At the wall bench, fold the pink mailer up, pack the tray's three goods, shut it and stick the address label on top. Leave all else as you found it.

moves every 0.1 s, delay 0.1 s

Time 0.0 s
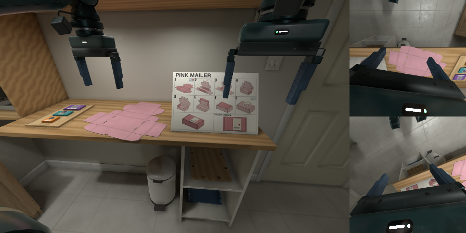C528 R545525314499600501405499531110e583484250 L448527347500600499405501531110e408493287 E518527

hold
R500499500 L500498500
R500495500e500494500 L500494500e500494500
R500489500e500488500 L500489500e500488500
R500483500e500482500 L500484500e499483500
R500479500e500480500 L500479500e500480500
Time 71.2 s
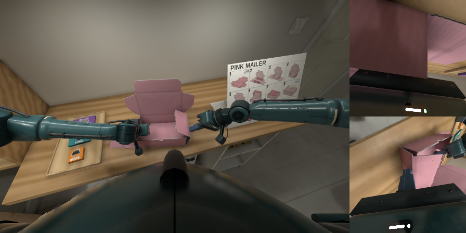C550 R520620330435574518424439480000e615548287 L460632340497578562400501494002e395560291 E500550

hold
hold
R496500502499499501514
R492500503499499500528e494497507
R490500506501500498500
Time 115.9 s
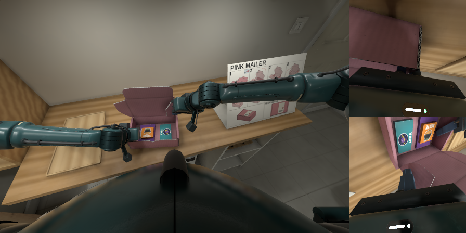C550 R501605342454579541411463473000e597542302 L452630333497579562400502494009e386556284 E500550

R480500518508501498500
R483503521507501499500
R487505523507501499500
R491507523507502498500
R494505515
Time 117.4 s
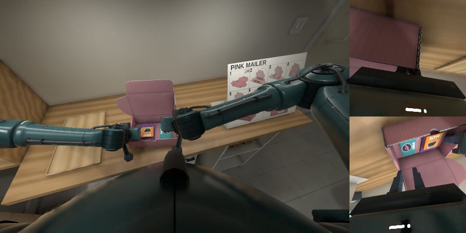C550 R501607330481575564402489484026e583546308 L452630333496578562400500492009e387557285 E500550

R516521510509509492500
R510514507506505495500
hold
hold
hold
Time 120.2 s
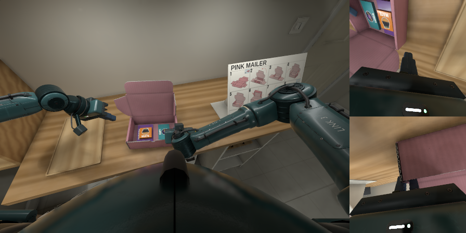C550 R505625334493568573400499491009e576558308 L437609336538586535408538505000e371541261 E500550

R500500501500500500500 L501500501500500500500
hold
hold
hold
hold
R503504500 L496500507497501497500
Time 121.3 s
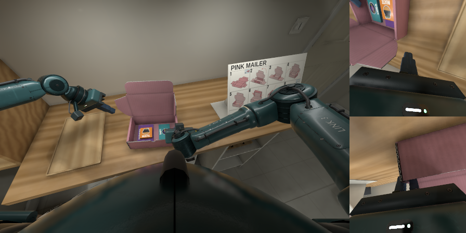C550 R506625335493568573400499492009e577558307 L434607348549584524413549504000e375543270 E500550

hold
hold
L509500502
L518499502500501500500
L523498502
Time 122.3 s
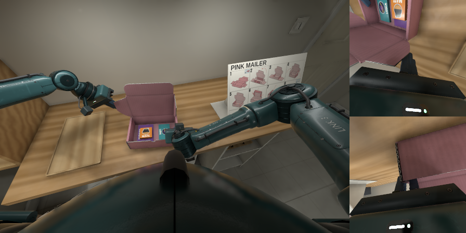C550 R506625335493568573400499492009e577558307 L442606347549583525413550506000e376542272 E500550

L513499480508500504500
L517499483508499504500
L521499488508499503500
L524498494508499503500
L525497500508499503500
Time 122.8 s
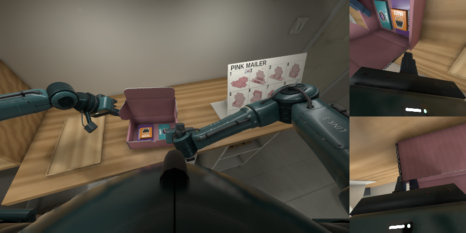C550 R506625335492568573400498491009e578558307 L449605338543581539410542511000e373541266 E500550

L525496507508499503500
L524497512507499502500
L523498515507500502500
L518501519507499503500e513504522
L514503522507499503500e514505521
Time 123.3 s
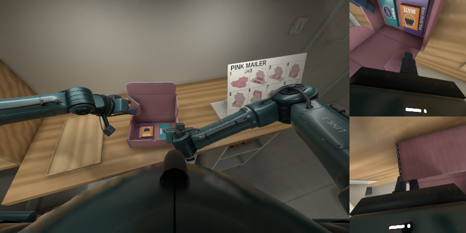C550 R506625335494568573400499493009e577558307 L460604341538578551408536514000e378544275 E500550

L509505524507499503500e512506517
L505506523507498502500e510506513
L503506516e507504509
L502503503501500501500e502503502
L500498476500499502500e494502491
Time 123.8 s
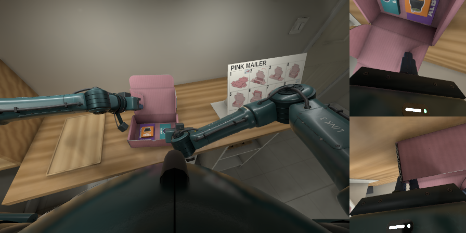C550 R507625335496568574400500495009e576559308 L464606350533573560406530516000e383546283 E500550

L499494450500498504540e487501482
R501507498499497501500 L493491439499497510540e490496485
L487487445498499517540e496492493
L485484466497508522539
R501507499 L486483486495519524500
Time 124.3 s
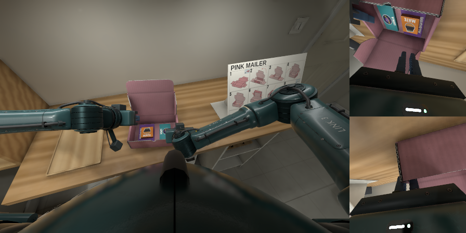C550 R506625335494568574400499493009e577558307 L462602328521577560402517514015e379545277 E500550

L486483497494525524500
L486482502494527522500
L486483507494527521500
L486483512493528520500
L487485520492530518500
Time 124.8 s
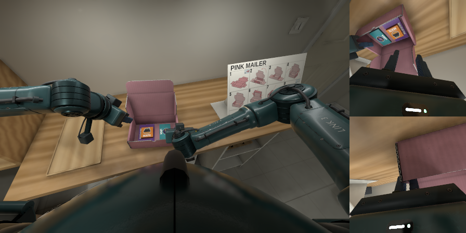C550 R506625335494568574400500493009e577558307 L455593325511588547417482553045e378535276 E500550

L487486527491530516500
L486488532490530515500
L486488535489530515500e517485520
L485488536489531515500
L486488534490529514500
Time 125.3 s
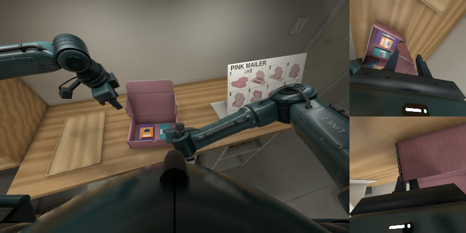C550 R506625335494568574400500493009e577558307 L448585339505596527463477590045e384528282 E500550

L491493522494518508500
L497498509498507503500
hold
hold
hold
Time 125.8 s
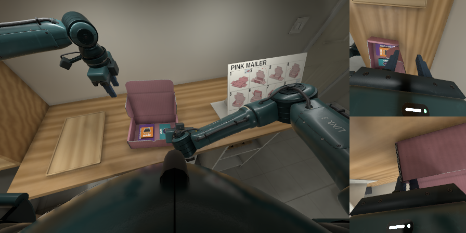C550 R506625335494568574400500493009e577558307 L444582349499599517493483598045e390525289 E500550

hold
L500501501
L500502501
hold
L500501501
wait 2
L521501502500500500495
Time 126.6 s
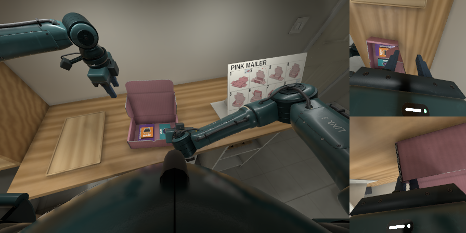C550 R506625335494568574400500493009e577558307 L444582349499598517492483598045e390525289 E500550

L541502503500500500475
L552504503502500500500e530496525
L547505503505500500477e528496521
L529505507511500501500e516496511
L511504512517501501500
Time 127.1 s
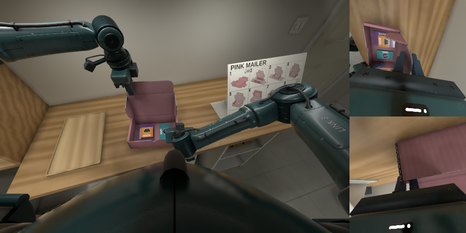C550 R506625335494568574400499493009e577558307 L462583349498598520492480598014e400524297 E500550

L501505516524501502500
L499507518528501502500
L500509518529501502500
L500511517529501502500
L501512516530500502500
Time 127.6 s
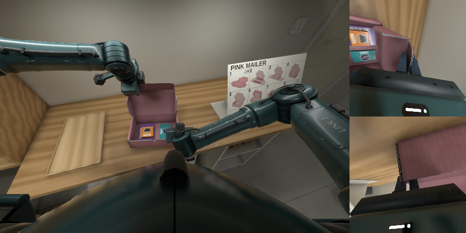C550 R507625335495568573400499493009e577558308 L464585357495581558494442581008e399525297 E500550

L501513514531500502500
L501514512532501503500e508527508
L500512511533501503500
L500512510532500503500
L500512508527500502500
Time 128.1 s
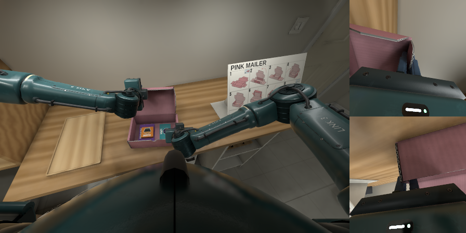C550 R506625335495568574400500494009e577558308 L464590363493538592497407537007e401538300 E500550

L501509504515500501500
hold
L500504500500500501500
hold
hold
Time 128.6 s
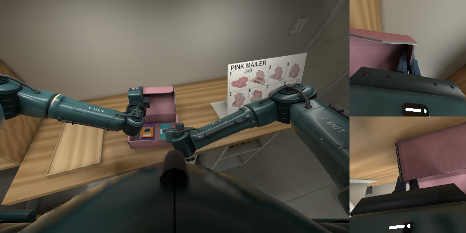C550 R506625335495568574400500494009e577558308 L464592365492512599498401512007e405547301 E500550

R500501501500500500500 L500501501500500500500
hold
L500501501
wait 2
R500504499499498501500 L499503501
R500507498499497501500 L498504500499500501514
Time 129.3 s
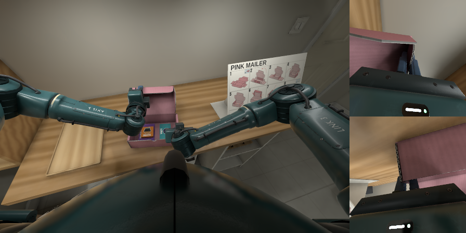C550 R506625335496568574400500494009e576558307 L464591365492512599498401512007e404547301 E500550

L498501495492500501500
L499497490485500500500
L499492486481500499500
L499490486480499499514e488476494
Re502502499 L499487484479499499500e490473493
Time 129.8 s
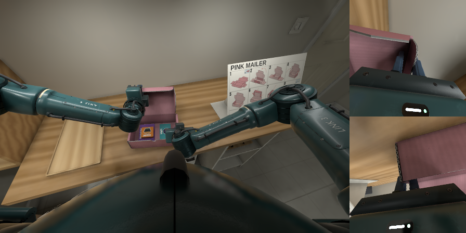C550 R506625335495568574400500493009e577559307 L464590361493528596498404528022e401542300 E500550

L500485480478500499500e491472492
R500507498 L501484478477500498500
L502482477476500498514
R500507498499499500500 L501479475474499498500
L501473476473499498520
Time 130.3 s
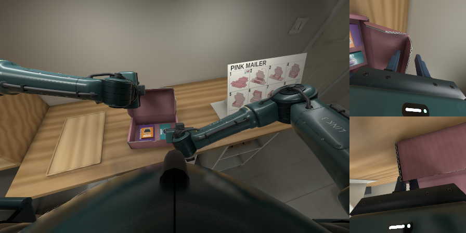C550 R506626335494568573400500492009e577558307 L465582351494564577495423563044e396528296 E500550

L499470501473499498500
L497473528473500498500
L497497537474500498500
L498521526476500498493
L499531502480500499500
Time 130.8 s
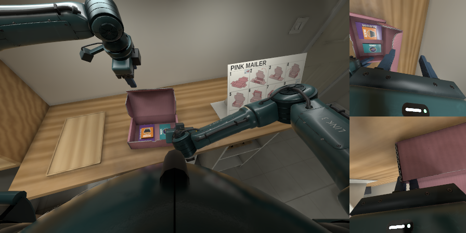C550 R506626335494568573400500492009e577558307 L464570354497592539493461592064e400519297 E500550

L501528480484500499488
L502524469486500499500e498507500
L502524470486500499496
L501522477485500499500
L500521483485500499494
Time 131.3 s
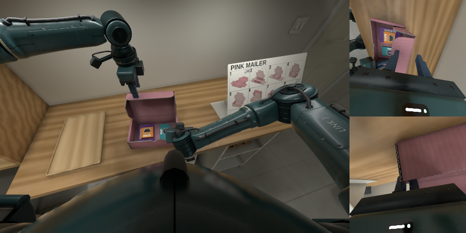C550 R506625335494568573400500492009e577558307 L465583346499600509493491599044e403525300 E500550

L500518488488500499500
L500517490490500500493
L500516492494500500500
L500516494498500500493
L499515498500500500500
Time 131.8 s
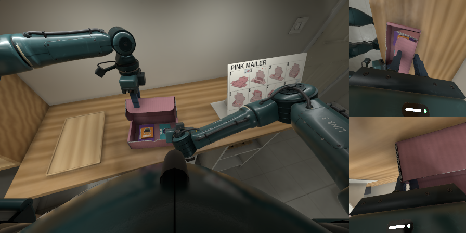C550 R506625335494568573400500492009e577558307 L466591339501599489493511599032e405530302 E500550

L499514500
hold
L499506502
hold
hold
